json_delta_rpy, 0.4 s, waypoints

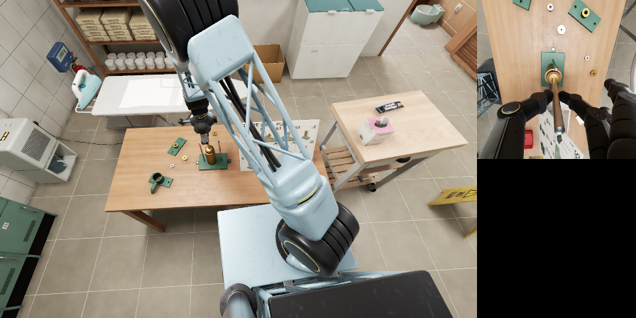R 613 265 1065, 7 -1 -100, 99 -9 7, 6, tips 0 -17 175, 30 96 176, 0 12 177, -30 99 175. Base. Camera 6 194 1882, 49 -7 -87, -15 -99 0

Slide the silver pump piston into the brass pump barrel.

{"arm": {"position": {"x": 0.4, "y": 0.0, "z": -9.7}, "grip": 0.00, "thumb": {"thumb_x": 0.0, "thumb_y": 13.1, "thumb_z": -5.6}, "index": {"index_x": 0.0, "index_y": -0.4, "index_z": 0.2}, "middle": {"middle_x": 0.0, "middle_y": -21.1, "middle_z": -9.7}, "ring": {"ring_x": 0.0, "ring_y": -0.4, "ring_z": 0.2}}, "base": {"forward": 0.1, "left": 0.0, "turn_left": 0.0}}
